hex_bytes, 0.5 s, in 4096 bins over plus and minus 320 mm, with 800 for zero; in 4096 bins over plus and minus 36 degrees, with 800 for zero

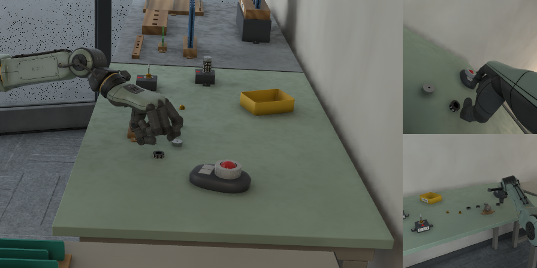R -53 622 1425, 36 90 -23, 76 -43 -49, 21, tips 22 28 129, 23 84 130, 8 52 89, -13 49 80. Camera 1416, 2 38 92, 100 -6 0

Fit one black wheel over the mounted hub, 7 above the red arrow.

84C74787CD0A7F8805D22800800800800800800800800800800800800
